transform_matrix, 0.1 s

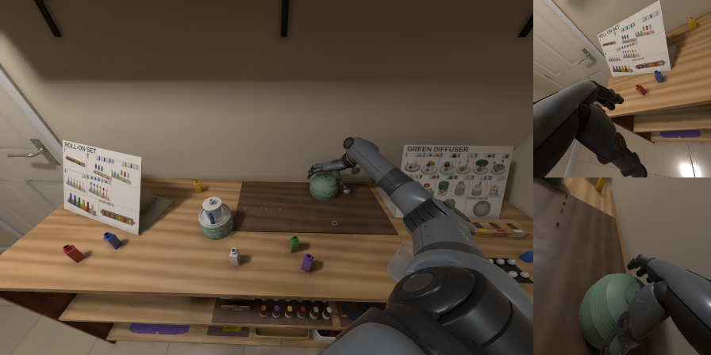R 569 -575 70, -1 0 -100, 87 50 -1, 96, tips 17 -35 107, 32 128 107, 6 130 108, -20 130 104. L 427 428 292, -1 1 -100, -100 0 1, 96, tips 17 13 122, 29 -106 123, 6 -107 125, -18 -107 121. Base. Head -27 38. Camera 127 -40 612, 70 -36 -62, -46 -89 0
right matrix: -0.497 0.868 -0.008 0.569 0.868 0.497 0.003 -0.575 0.007 -0.006 -1.000 0.070; gripper: 0.096; thumb: 0.017 -0.035 0.107; index: 0.032 0.128 0.107; middle: 0.006 0.130 0.108; ring: -0.020 0.130 0.104
left matrix: -0.001 -1.000 -0.005 0.427 -1.000 0.001 0.010 0.428 -0.010 0.005 -1.000 0.292; gripper: 0.096; thumb: 0.017 0.013 0.122; index: 0.029 -0.106 0.123; middle: 0.006 -0.107 0.125; ring: -0.018 -0.107 0.121
base: 0.000 0.000 0.000
head: -0.477 0.671

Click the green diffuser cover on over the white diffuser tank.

right matrix: -0.497 0.868 -0.007 0.569 0.868 0.497 0.001 -0.575 0.004 -0.006 -1.000 0.059; thumb: 0.017 -0.036 0.106; index: 0.032 0.129 0.108; ring: -0.021 0.131 0.104
left matrix: -0.001 -1.000 -0.005 0.426 -1.000 0.001 0.010 0.428 -0.010 0.005 -1.000 0.292
